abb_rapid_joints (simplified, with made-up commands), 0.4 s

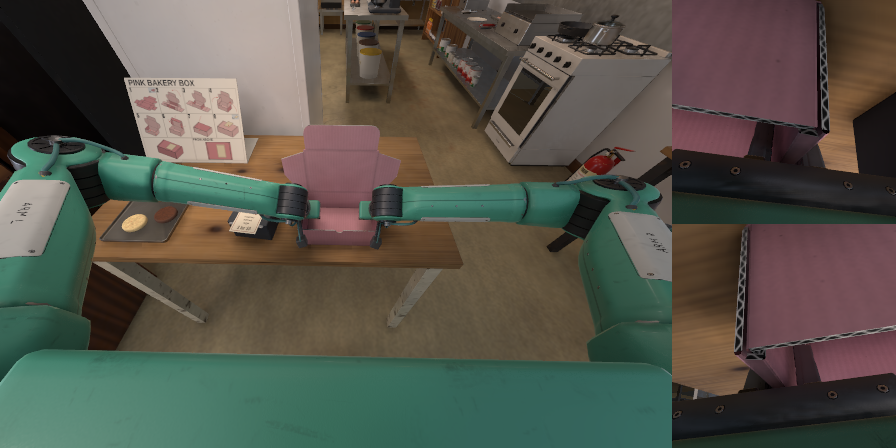R joints 80 35 -100 113 -139 76 -91, 602 -112 33, 55 -1 -83, 1 100 -1, 19. L joints 89 33 -112 113 -136 69 -85, 604 109 32, 56 -1 -83, 1 100 0, 19. Torso joints 592. Base. Camera 132 1 577, 62 1 -78, 2 -100 0
T_ROB_R: MoveAbsJ [79.5,34.8,-100.4,113.0,-139.3,75.9,-90.9], v10, fine, tool0;
T_ROB_R: g_MoveTo 18.8;
T_ROB_L: MoveAbsJ [89.1,32.7,-112.1,112.9,-136.4,68.5,-84.8], v10, fine, tool0;
T_ROB_L: g_MoveTo 18.8;
Set_torso [592.1];
Set_base [0.0,0.0,0.0];

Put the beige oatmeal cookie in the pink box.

T_ROB_R: MoveAbsJ [84.2,36.2,-97.3,119.6,-133.6,82.6,-89.5], v200, fine, tool0;
T_ROB_R: g_MoveTo 30.4;
T_ROB_L: MoveAbsJ [94.3,35.7,-109.7,120.0,-132.8,72.7,-85.3], v200, fine, tool0;
T_ROB_L: g_MoveTo 29.8;
